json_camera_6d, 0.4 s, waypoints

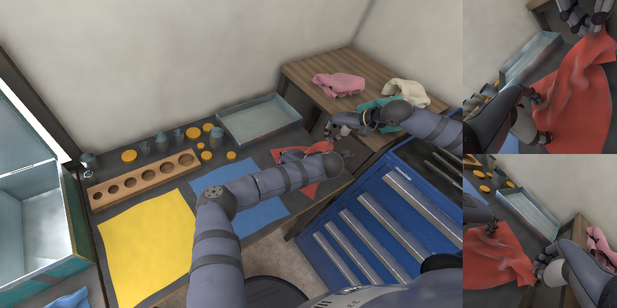R 358 -57 792, -6 59 81, -62 -66 43, 0, tips 17 42 123, 23 55 125, 6 52 124, -10 43 56, -22 42 51. L 212 60 791, -8 59 80, 39 76 -52, 63, tips 14 -7 124, 23 -82 125, 6 -87 125, -10 -40 66, -22 -40 59. Base. Camera 665, 8 -60 -80
{"right": {"position": [0.358, -0.057, 0.792], "rotation": [-0.783, 0.473, -0.404, -0.619, -0.656, 0.433], "gripper": 0.000, "thumb": [0.017, 0.042, 0.123], "index": [0.023, 0.055, 0.125], "middle": [0.006, 0.052, 0.124], "ring": [-0.010, 0.043, 0.056], "little": [-0.022, 0.042, 0.051]}, "left": {"position": [0.212, 0.060, 0.791], "rotation": [0.917, -0.274, 0.291, 0.392, 0.759, -0.520], "gripper": 0.063, "thumb": [0.014, -0.007, 0.124], "index": [0.023, -0.082, 0.125], "middle": [0.006, -0.087, 0.125], "ring": [-0.010, -0.040, 0.066], "little": [-0.022, -0.040, 0.059]}, "base": [0.000, 0.000, 0.000]}

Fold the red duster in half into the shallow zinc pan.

{"right": {"position": [0.363, -0.057, 0.796], "rotation": [-0.790, 0.451, -0.416, -0.608, -0.662, 0.438], "gripper": 0.000, "thumb": [0.017, 0.054, 0.118], "index": [0.022, 0.047, 0.122], "middle": [0.006, 0.047, 0.121], "ring": [-0.010, 0.043, 0.057], "little": [-0.022, 0.042, 0.051]}, "left": {"position": [0.213, 0.063, 0.796], "rotation": [0.916, -0.273, 0.294, 0.393, 0.753, -0.528], "gripper": 0.057, "thumb": [0.015, -0.007, 0.124], "index": [0.023, -0.073, 0.125], "middle": [0.006, -0.086, 0.125], "ring": [-0.010, -0.040, 0.065], "little": [-0.022, -0.040, 0.059]}, "base": [0.000, 0.000, 0.001]}
